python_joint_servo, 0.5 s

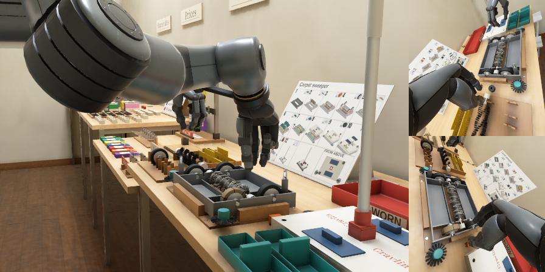R joints 6 51 -40 126 33 -56 13, 454 -126 948, 0 -1 -100, 73 68 0, 35, tips 17 21 124, 26 73 125, 6 73 124, -13 40 67. L joints 7 87 -39 128 69 -31 -2, 446 260 973, -1 0 -100, -68 73 1, 12, tips 17 -33 123, 25 -61 125, 6 -61 124, -13 -40 66. Torso joints 796. Base. Camera 83 -846 1130, 34 93 -16, 94 -35 0
right.servo_j([0.105, 0.888, -0.699, 2.206, 0.571, -0.978, 0.225])
right.gripper.move(0.035)
right.move_thumb(0.017, 0.021, 0.124)
right.move_index(0.026, 0.073, 0.125)
right.move_middle(0.006, 0.073, 0.124)
right.move_ring(-0.013, 0.040, 0.067)
left.servo_j([0.130, 1.525, -0.677, 2.240, 1.199, -0.540, -0.032])
left.gripper.move(0.012)
left.move_thumb(0.017, -0.033, 0.123)
left.move_index(0.025, -0.061, 0.125)
left.move_middle(0.006, -0.061, 0.124)
left.move_ring(-0.013, -0.040, 0.066)
torso.move(0.796)
base.move(0.000, 0.000, 0.000)

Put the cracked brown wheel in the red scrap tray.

right.servo_j([0.326, 1.010, -0.788, 2.159, 1.141, -0.941, -0.388])
right.gripper.move(0.024)
right.move_thumb(0.017, 0.027, 0.123)
right.move_index(0.026, 0.068, 0.124)
right.move_middle(0.006, 0.069, 0.124)
right.move_ring(-0.013, 0.040, 0.066)
left.move_thumb(0.017, -0.032, 0.123)
left.move_index(0.025, -0.062, 0.125)
left.move_middle(0.006, -0.061, 0.125)
